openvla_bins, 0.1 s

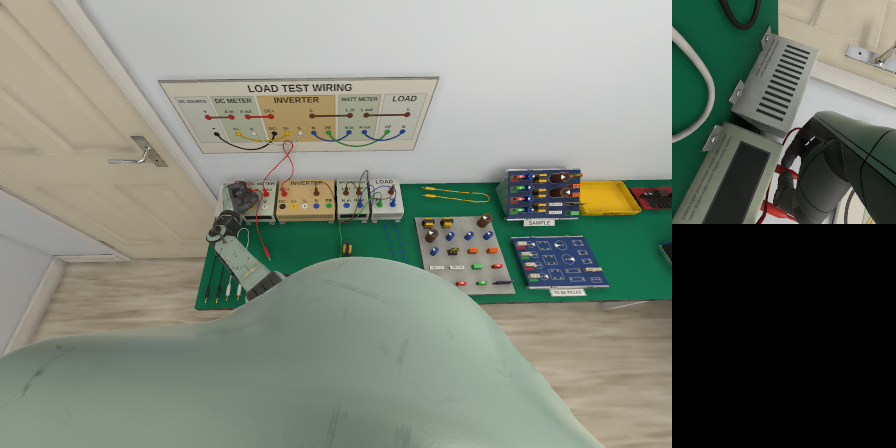R -317 -126 1013, 60 -50 63, -77 -58 27, 0, tips 20 44 128, 24 69 132, 8 55 75, -14 51 68. Base. Head 15 61. Camera 902, 0 -48 -88

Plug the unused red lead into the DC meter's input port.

128 128 128 128 128 128 11 128 126 128 128 130 128 128 128 130 128 127 130 128 128 128 128 128
